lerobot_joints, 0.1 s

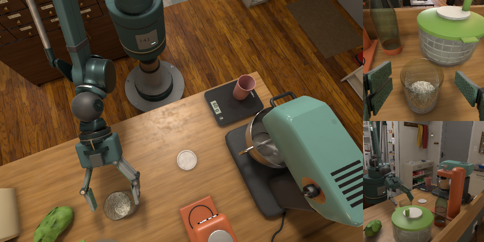R joints 25 29 148 23 35 -27, 901 -335 125, 84 -15 -53, -17 -98 0, 125. Torso joints 190. Camera 948 -135 806, -30 13 -95, 38 92 1
{"j1.pos": 25.2, "j2.pos": 29.2, "j3.pos": 147.6, "j4.pos": 23.2, "j5.pos": 34.9, "j6.pos": -27.5, "grip.pos": 76, "t1.pos": 190.3}

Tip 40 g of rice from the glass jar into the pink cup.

{"j1.pos": 24.8, "j2.pos": 33.3, "j3.pos": 150.2, "j4.pos": 22.5, "j5.pos": 34.9, "j6.pos": -26.7, "grip.pos": 72, "t1.pos": 190.2}
